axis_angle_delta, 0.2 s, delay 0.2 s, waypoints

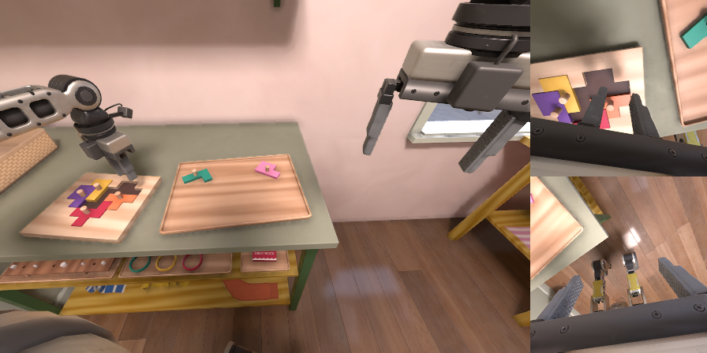R 391 -99 1094, 0 0 -100, 0 -100 0, 110. L 380 503 898, 0 0 -100, -13 -99 0, 34. Base. Camera 119 26 1250, 70 23 -68, 31 -95 0

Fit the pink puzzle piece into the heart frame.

right position: 0.0 0.0 -0.1
left position: 5.1 -8.6 0.0; rotation: -0.31 -0.09 0.95 0.5
base: 0.0 0.0 0.0
